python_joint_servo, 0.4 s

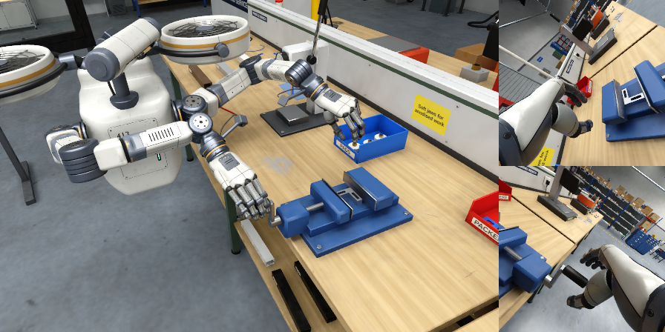R joints 107 -10 -89 86 -128 80 -87, 448 213 1048, 27 19 -94, 94 18 31, 74, tips 15 2 124, 21 90 126, 4 92 125, -12 92 122, -28 95 107. L joints 71 118 -55 111 77 -51 17, 357 538 1092, 27 32 -91, -90 -25 -35, 35, tips 15 -22 125, 24 -72 125, 7 -72 125, -10 -40 66, -22 -39 60. Torso joints 521. Camera 1019 -1 1605, -76 28 -59, 38 92 -6
right.servo_j([1.861, -0.181, -1.554, 1.501, -2.241, 1.393, -1.522])
right.gripper.move(0.074)
right.move_thumb(0.015, 0.002, 0.124)
right.move_index(0.021, 0.090, 0.126)
right.move_middle(0.004, 0.092, 0.125)
right.move_ring(-0.012, 0.092, 0.122)
right.move_little(-0.028, 0.095, 0.107)
left.servo_j([1.247, 2.066, -0.964, 1.936, 1.340, -0.883, 0.301])
left.gripper.move(0.035)
left.move_thumb(0.015, -0.022, 0.125)
left.move_index(0.024, -0.072, 0.125)
left.move_middle(0.007, -0.072, 0.125)
left.move_ring(-0.010, -0.040, 0.066)
left.move_little(-0.022, -0.039, 0.060)
torso.move(0.521)

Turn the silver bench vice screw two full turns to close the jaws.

right.servo_j([1.736, -0.219, -1.641, 1.438, -2.363, 1.324, -1.488])
right.gripper.move(0.047)
right.move_thumb(0.015, 0.017, 0.124)
right.move_index(0.021, 0.080, 0.126)
right.move_middle(0.004, 0.083, 0.125)
right.move_ring(-0.012, 0.079, 0.122)
right.move_little(-0.027, 0.081, 0.109)
left.servo_j([1.247, 2.067, -0.967, 1.938, 1.339, -0.881, 0.302])
